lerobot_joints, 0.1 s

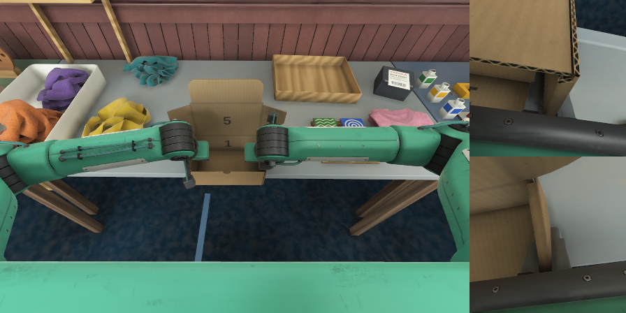R joints 69 33 -92 120 -138 87 -91, 521 -83 786, 44 0 -90, 0 -100 0, 9. L joints 62 40 -82 123 41 -88 80, 523 128 791, 44 0 -90, 0 100 0, 10. Torso joints 560. Base. Head 0 54. Camera 127 0 1341, 59 0 -81, 0 -100 0
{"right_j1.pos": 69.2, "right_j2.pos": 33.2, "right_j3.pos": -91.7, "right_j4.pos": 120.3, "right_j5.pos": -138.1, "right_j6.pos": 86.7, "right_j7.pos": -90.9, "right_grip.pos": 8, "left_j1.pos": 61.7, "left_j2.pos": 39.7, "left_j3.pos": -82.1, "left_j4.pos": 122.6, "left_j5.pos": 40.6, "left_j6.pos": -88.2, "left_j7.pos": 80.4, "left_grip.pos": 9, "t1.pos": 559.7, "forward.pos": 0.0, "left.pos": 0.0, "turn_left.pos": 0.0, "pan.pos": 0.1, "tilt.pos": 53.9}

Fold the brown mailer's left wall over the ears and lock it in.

{"right_j1.pos": 68.9, "right_j2.pos": 33.3, "right_j3.pos": -91.9, "right_j4.pos": 120.2, "right_j5.pos": -138.8, "right_j6.pos": 86.1, "right_j7.pos": -90.9, "right_grip.pos": 4, "left_j1.pos": 61.9, "left_j2.pos": 39.7, "left_j3.pos": -81.9, "left_j4.pos": 122.5, "left_j5.pos": 40.9, "left_j6.pos": -88.4, "left_j7.pos": 80.3, "left_grip.pos": 4, "t1.pos": 559.3, "forward.pos": -0.1, "left.pos": -0.1, "turn_left.pos": 0.0, "pan.pos": 0.1, "tilt.pos": 53.9}
